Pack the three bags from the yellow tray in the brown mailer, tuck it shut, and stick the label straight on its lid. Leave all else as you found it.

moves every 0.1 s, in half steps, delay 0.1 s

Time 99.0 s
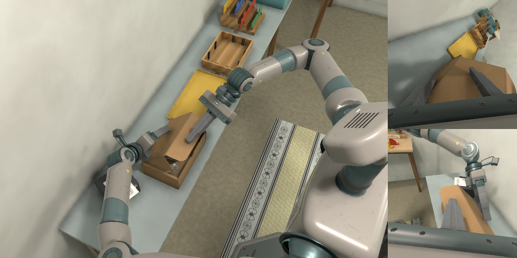C555 R497759418435555448438500578000e614732494 L469785442538558572564427524093e455736309

R499546499494510510500 L503498497503504503500
R496546502494512510500 L501500496
R493544502494512510500 L501500496503504505500
R492544503494512510500 L502500494503504505497
R492546503494512510500 L502500494505506510500
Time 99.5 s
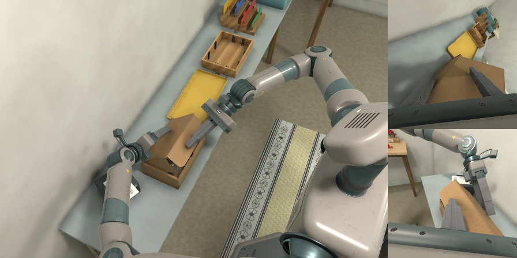C555 R496768419428548450443500582000e619739492 L470785442539557572566428522093e455737309

R493546502494510510500 L505500494505508510500
R497546500496508507500e513534485 L507502493507510514500
R501546499498506506500e512530487 L506504490508512515496
R507544495e511524488 L506506490510514516500
R510544495e511524488 L508506488509514516500
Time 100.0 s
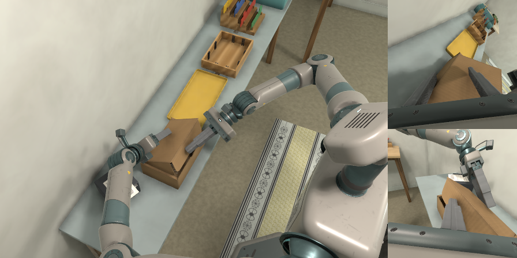C555 R495777419422541453448500586000e624746489 L470786441538558573573433515086e455738308

R507538495e506520490 L505506488508514515500
R505534497e504516493 L505506488507512514500
Re500512494
hold
L502502494
